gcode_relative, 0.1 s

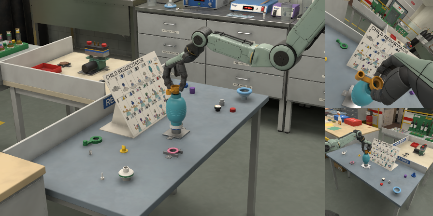R 743 142 224, 0 0 -100, 100 5 0, 35, tips 20 28 148, 31 83 150, 8 83 150, -13 52 68. Base. Camera -640 1669 994, 64 -66 -39, -73 -69 -2

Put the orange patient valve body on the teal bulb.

G91 G1 X-0.8 Y0.5 Z-0.6 A0.0 B0.0 C-0.3 S20.9
